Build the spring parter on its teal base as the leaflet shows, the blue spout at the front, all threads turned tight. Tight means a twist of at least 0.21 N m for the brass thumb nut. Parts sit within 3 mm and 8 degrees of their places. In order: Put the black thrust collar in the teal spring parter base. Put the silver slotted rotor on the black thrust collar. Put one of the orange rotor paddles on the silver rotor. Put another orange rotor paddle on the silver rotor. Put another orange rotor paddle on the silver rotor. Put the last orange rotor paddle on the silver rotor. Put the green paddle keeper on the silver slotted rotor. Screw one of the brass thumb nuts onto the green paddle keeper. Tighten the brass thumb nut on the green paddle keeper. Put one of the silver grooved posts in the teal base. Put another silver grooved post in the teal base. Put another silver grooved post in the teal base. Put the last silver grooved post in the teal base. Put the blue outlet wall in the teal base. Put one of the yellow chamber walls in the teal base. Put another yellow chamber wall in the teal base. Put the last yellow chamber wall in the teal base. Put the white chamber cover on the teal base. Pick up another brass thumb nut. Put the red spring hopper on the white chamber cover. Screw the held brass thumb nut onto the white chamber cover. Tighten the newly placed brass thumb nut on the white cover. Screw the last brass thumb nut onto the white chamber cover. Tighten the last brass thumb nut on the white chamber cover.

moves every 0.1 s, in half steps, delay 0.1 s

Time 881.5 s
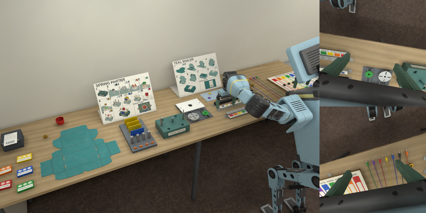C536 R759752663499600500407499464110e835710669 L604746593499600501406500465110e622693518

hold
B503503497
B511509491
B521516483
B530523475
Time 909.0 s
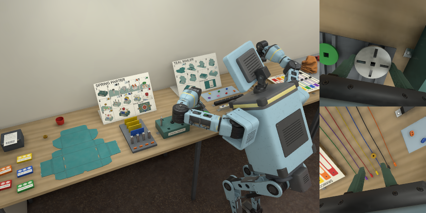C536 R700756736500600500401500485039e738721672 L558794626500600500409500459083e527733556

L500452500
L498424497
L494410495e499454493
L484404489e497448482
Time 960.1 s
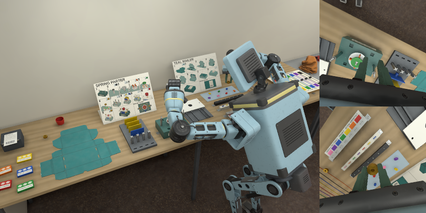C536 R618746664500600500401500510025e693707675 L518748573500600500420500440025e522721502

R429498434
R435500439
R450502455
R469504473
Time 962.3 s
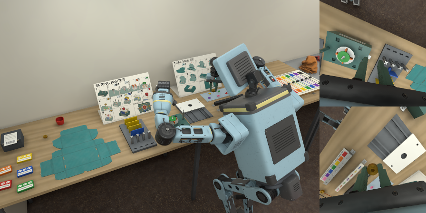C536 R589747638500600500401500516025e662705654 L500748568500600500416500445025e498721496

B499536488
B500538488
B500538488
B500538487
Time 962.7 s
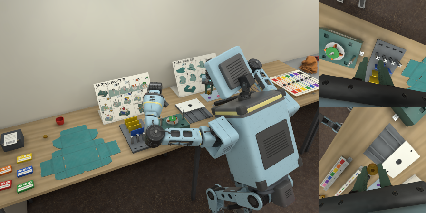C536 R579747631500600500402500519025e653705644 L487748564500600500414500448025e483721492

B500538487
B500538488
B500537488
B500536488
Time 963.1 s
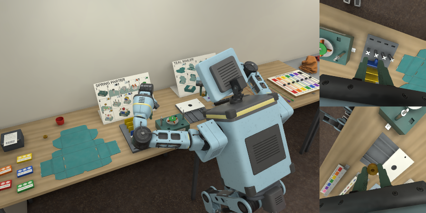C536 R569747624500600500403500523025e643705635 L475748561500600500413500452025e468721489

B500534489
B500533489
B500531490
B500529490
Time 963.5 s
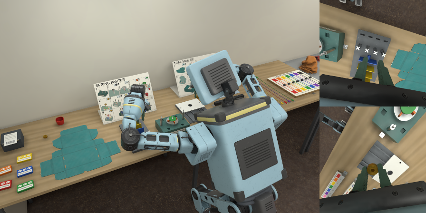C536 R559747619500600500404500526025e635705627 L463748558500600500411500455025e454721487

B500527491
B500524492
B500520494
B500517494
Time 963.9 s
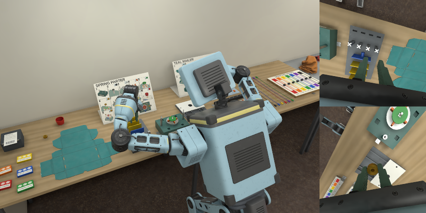C536 R552747615500600500404500529025e628705621 L454748557500600500410500457025e444721486

B500515495
B500511496
B500508498
hold
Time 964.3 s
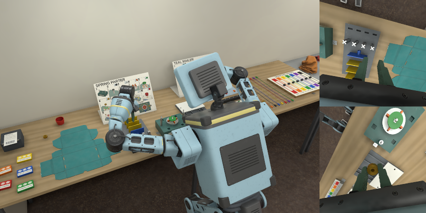C536 R548747613500600500405500530025e625705619 L450748556500600500409500458025e439721485

hold
hold
hold
hold
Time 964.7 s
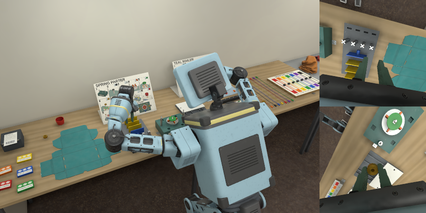C536 R548747613500600500405500530025e625705619 L450748556500600500409500458025e439721485

hold
hold
hold
R488498494500480500500
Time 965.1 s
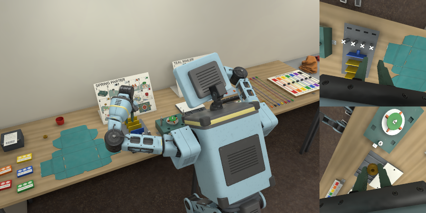C536 R548747612500600500404500529025e624705619 L449748556500600500409500458025e439721485

R476498488500460500500
R461504482500440500500
R451512480500426500500
R449516476500420500500
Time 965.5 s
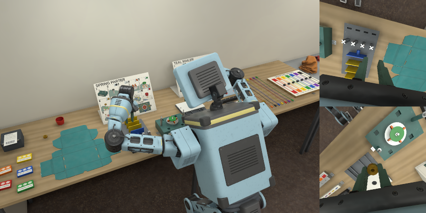C536 R539748608500600500402500480025e616707618 L449748556500600500409500458025e439721485

R449518476500418500500e449514489
R448518475500418500500e449514486
R449518476500420500500e448516485
R449520476500418500500e449518484
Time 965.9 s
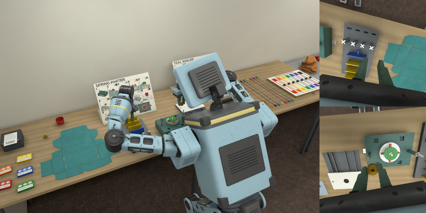C536 R528752603501600500432500427025e604711614 L449748556500600500409500458025e439721485

R450520478500418500500e450514481
R453520478500422500500e454512480
R457522480500430503500
R473524488500450503500
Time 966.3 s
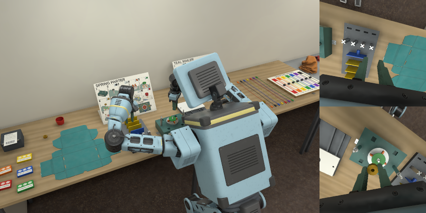C536 R519756598500600500476500403025e594714610 L449748556500600500409500458025e439721485

R488522494500474500500
R496512498500490500500
hold
hold
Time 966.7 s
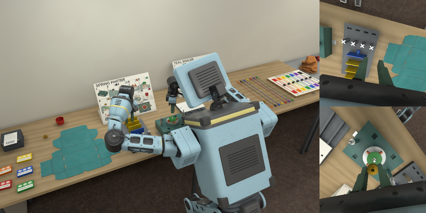C536 R517760597500600500488500401025e593716610 L449748556500600500409500458025e439721485

R499520496
R498540491
R498544494
R499534498
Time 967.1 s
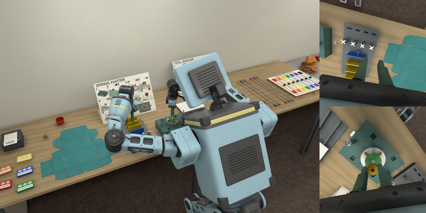C536 R517766596500600500488500401025e593720610 L449748556500600500409500458025e439721485

R500520500
hold
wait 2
R502502499
R500506497
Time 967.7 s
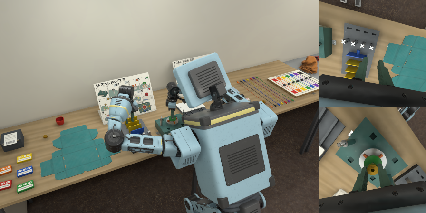C536 R517769596500600500488500401025e593721611 L449748556500600500409500458025e439721485

R499510498499500498500
R499510498
R500510500
R500508500
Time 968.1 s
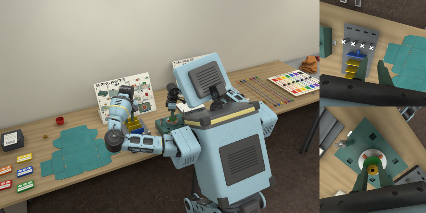C536 R517771596500600499488500401025e592722611 L449748556500600500409500458025e439721485

hold
R499502498
hold
hold
R499502498500544500500
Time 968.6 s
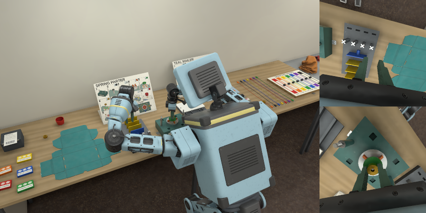C536 R517771596500600500488500401025e592722611 L449748556500600500409500458025e439721485

R499502498500588500500
R499502498500604500500
R499502498500608500500
R499502498500606500500
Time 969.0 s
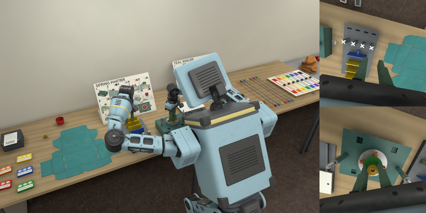C536 R517771596500600499425499434025e593722611 L449748556500600500409500458025e439721485

R499502498502606499500
R499502498502608499500e504486499
R499502498502606499500
R499502498502606499500
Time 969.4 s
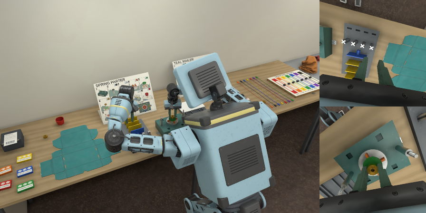C536 R517772596500600499400500507025e593720611 L449748556500600500409500458025e439721485

R499502498500606500500
R499502498500604500500
R499502498502606499500
R499502498500606500500
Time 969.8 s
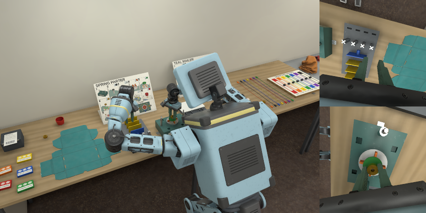C536 R517772596500600499436500577025e593718610 L449748556500600500409500458025e439721485

R499502498500606500500
R499502498500606500500e500486497
R499502498500606500500
R499502498502604499500
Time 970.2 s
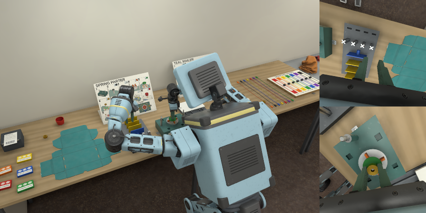C536 R517772596499600499511501599025e593715610 L449748556500600500409500458025e439721485

R499502498500606497500
R499502498500606500500
R499502498500606500500e502482496
R499502498502606499500
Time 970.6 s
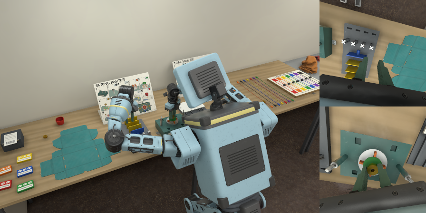C536 R517772596500600499580501560025e593712609 L449748556500600500409500458025e439721485

R499502498502604499500
R499502498499604498500
R499502498499606498500
R499502498500604497500
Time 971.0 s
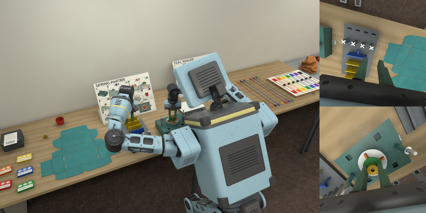C536 R517772596499600499599501485025e593709608 L449748556500600500409500458025e439721485

R499502498500604497500
R499502498499606498500
R499502498500598500500
R499502498500562500500
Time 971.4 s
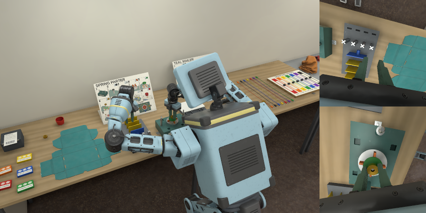C536 R517772596499600500560500420025e593706607 L449748556500600500409500458025e439721485

R499502498499522498500
Re499494496
hold
hold
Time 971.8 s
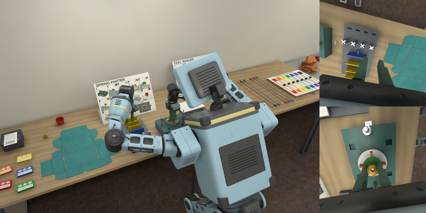C536 R517772596500600500551500414025e593704606 L449748556500600500409500458025e439721485

R500500500500500500500
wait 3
R500500500500454500510
R499502498500410500508
R500502500500394500500
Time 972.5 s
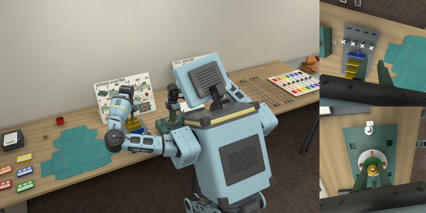C536 R516772596500600500570500429035e593706607 L449748556500600500409500458025e439721485

R500500500498390501500
R500500500498388501500
R501500502500390500500
R501500502500390500500
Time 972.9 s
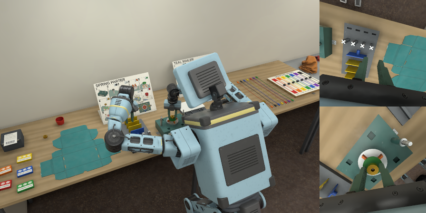C536 R516772596500600499600500504033e593711609 L449748556500600500409500458025e439721485

R500500500500392500500
R500500500500390500500
R500502500498390501500e502508503
R500500500498392501500
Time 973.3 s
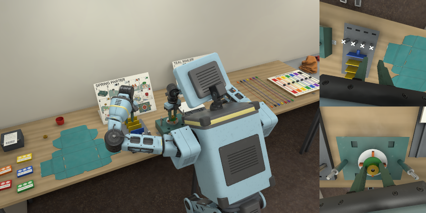C536 R517772596500600499564500577033e593714610 L449748556500600500409500458025e439721485

R500500500500390500500
R499502498500390500500
R499500498498390501500
R500500500498390501500
